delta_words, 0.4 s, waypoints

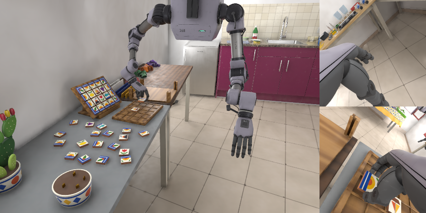R -140 615 1495, 0 100 0, 92 0 -40, 43, tips 15 18 124, 23 76 125, 5 77 125, -12 42 56, -28 39 51. L 343 593 843, 0 100 0, 39 0 92, 96, tips 15 12 123, 26 -105 124, 5 -106 125, -16 -106 122, -40 -102 103. Base. Camera 676, -1 41 91, 100 2 0

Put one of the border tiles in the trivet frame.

R right 1 down 18 near 1 tipaway 0 close 2t500499500r500499500l500500500 L right 0 B500500500
